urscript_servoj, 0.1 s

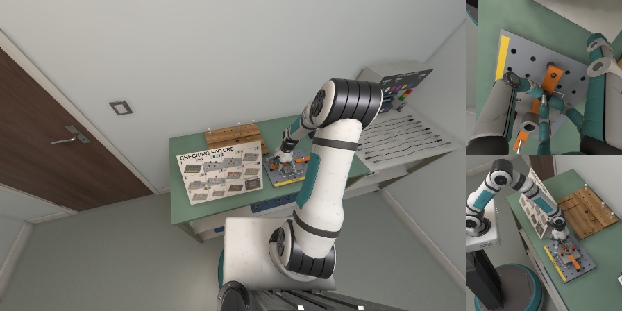R joints 11 35 115 0 29 6, 522 -89 71, 0 0 -100, 96 -29 0, 17, tips 0 -17 133, 99 -32 140, 9 14 132, -10 13 132, -101 -33 139. Torso joints 774. Base. Camera 16 186 861, 59 0 -81, 0 -100 0
servoj([0.1926, 0.6192, 2.0088, 0.0034, 0.5142, 0.1036])
rq_move(227)
set_thumb([0.000, -0.017, 0.133])
set_index([0.099, -0.032, 0.140])
set_middle([0.009, 0.014, 0.132])
set_ring([-0.010, 0.013, 0.132])
set_little([-0.101, -0.033, 0.139])
set_torso([0.774])
set_base([0.000, 0.000, 0.0000])

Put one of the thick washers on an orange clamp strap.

servoj([0.1919, 0.6265, 2.0079, 0.0035, 0.5071, 0.1041])
rq_move(233)
set_thumb([0.000, -0.016, 0.132])
set_index([0.101, -0.032, 0.139])
set_middle([0.008, 0.012, 0.131])
set_ring([-0.008, 0.011, 0.131])
set_little([-0.105, -0.035, 0.136])
set_base([0.000, 0.000, 0.0001])
